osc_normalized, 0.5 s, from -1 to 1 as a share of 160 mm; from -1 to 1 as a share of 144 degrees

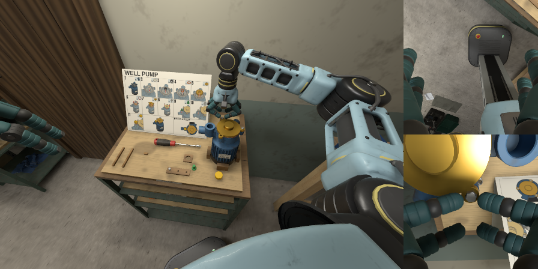R 485 -284 1006, 0 0 -100, 56 83 0, 12, tips 19 -14 109, 19 14 109, -19 14 109, -19 -14 108. L 362 196 1205, 0 0 -100, 0 -100 0, 112, tips 19 66 131, 19 -66 131, -19 -66 131, -19 66 131. Base. Head -24 49. Camera 125 -32 1391, 60 -27 -75, -41 -91 0

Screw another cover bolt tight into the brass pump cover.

[0.002, 0.080, -0.002, -0.001, 0.000, 0.272, 0.79, 0.000, 0.000, 0.000, 0.000, 0.000, 0.000, 0.000, 0.000, 0.000, 0.000, 0.000, 0.000, 0.000, 0.000, 0.000, 0.000, 0.000, 0.000, -1.00, 0.000, 0.000, 0.000, 0.000, 0.000, 0.000, 0.000, 0.000, 0.000, 0.000, 0.000, 0.000, 0.000, 0.000, 0.000, 0.000, 0.000]
